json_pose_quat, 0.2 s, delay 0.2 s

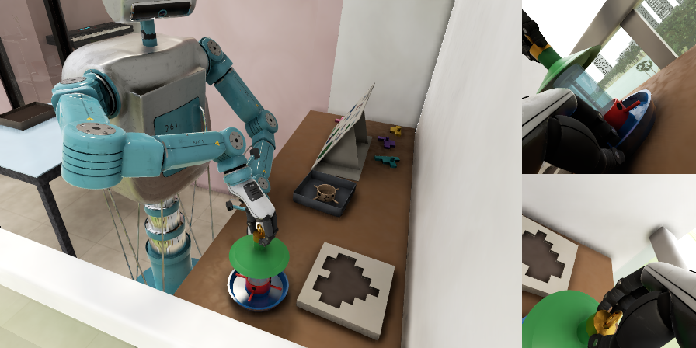R 492 -177 197, 0 0 -100, 93 -38 0, 24, tips 15 28 124, 23 68 125, 6 66 125. L 452 -112 22, 28 -41 -87, -49 71 -50, 0, tips 15 -41 124, 21 -55 125, 3 -57 125. Base. Camera 767 -711 757, -38 74 -55, 88 47 3
{"right": {"position": [0.492, -0.177, 0.197], "rotation": [0.000, -0.830, -0.558, -0.001], "gripper": 0.024, "thumb": [0.015, 0.028, 0.124], "index": [0.023, 0.068, 0.125], "middle": [0.006, 0.066, 0.125]}, "left": {"position": [0.452, -0.112, 0.022], "rotation": [0.075, -0.286, 0.923, -0.246], "gripper": 0.000, "thumb": [0.015, -0.041, 0.124], "index": [0.021, -0.055, 0.125], "middle": [0.003, -0.057, 0.125]}, "base": [0.000, 0.000, 0.000]}

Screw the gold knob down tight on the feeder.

{"right": {"position": [0.494, -0.177, 0.197], "rotation": [0.000, -0.756, -0.655, 0.003], "gripper": 0.032, "thumb": [0.016, 0.024, 0.124], "index": [0.023, 0.073, 0.125], "middle": [0.006, 0.071, 0.125]}, "left": {"position": [0.451, -0.113, 0.022], "rotation": [0.075, -0.285, 0.923, -0.246], "thumb": [0.018, -0.062, 0.115], "index": [0.020, -0.038, 0.118], "middle": [0.004, -0.052, 0.122]}}
